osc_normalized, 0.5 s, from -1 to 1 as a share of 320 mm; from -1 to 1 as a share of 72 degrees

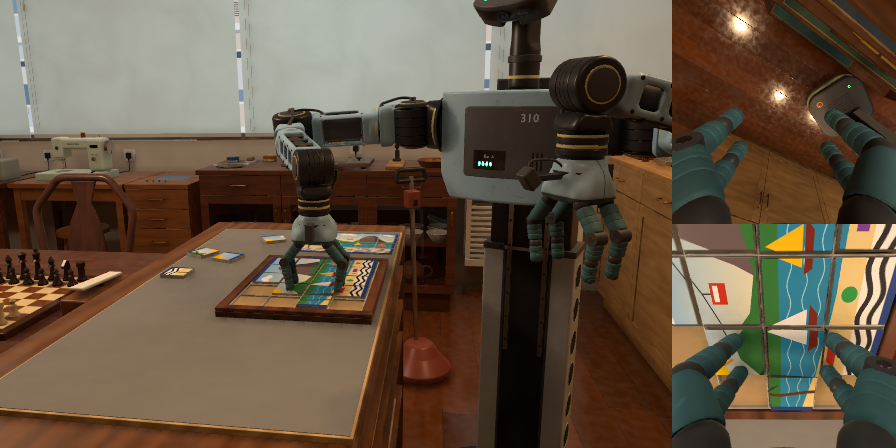R 419 -274 46, 0 -1 -100, -40 92 0, 75, tips 19 -46 131, 19 46 131, -19 46 131, -19 -46 131. L 508 198 180, 0 0 -100, -59 -81 0, 75, tips 19 46 130, 19 -46 131, -19 -46 131, -19 46 131. Base. Camera 1269 332 397, -82 -53 -22, -54 84 -2

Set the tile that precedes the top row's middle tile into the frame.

[0.005, -0.007, 0.002, 0.000, 0.000, 0.000, -0.35, 0.000, 0.000, 0.000, 0.000, 0.000, 0.000, 0.000, 0.000, 0.000, 0.000, 0.000, 0.000, 0.000, 0.000, 0.000, 0.000, 0.000, 0.000, -0.35, 0.000, 0.000, 0.000, 0.000, 0.000, 0.000, 0.000, 0.000, 0.000, 0.000, 0.000, 0.000, 0.000, 0.000, 0.000]
